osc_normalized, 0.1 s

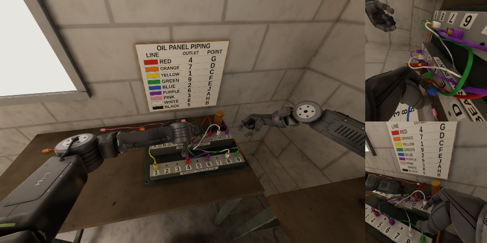R 509 -250 177, -24 61 -75, 96 24 -12, 17, tips 12 19 104, 13 60 105, 6 37 62, -8 34 55, -18 33 50. L 577 -46 92, 59 22 -78, -35 94 0, 4, tips 12 -28 104, 13 -52 105, 5 -37 55, -8 -35 50, -18 -34 45. Base. Head 0 42. Camera 137 -2 569, 74 0 -67, 0 -100 0

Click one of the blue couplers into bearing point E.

[0.000, 0.000, 0.000, 0.000, 0.000, 0.000, 0.58, 0.000, 0.000, 0.000, 0.000, 0.000, 0.000, 0.000, 0.000, 0.000, 0.000, 0.000, 0.000, 0.000, 0.000, 0.000, 0.000, 0.000, 0.000, -0.039, 0.092, 0.001, 1.00, -0.001, -0.006, -0.004, 0.000, 0.000, 0.000, 0.000, 0.000, 0.000, 0.000, 0.000, 0.000, 0.000, 0.000, 0.000, 0.000, 0.000, 0.000, 0.000, 0.000]
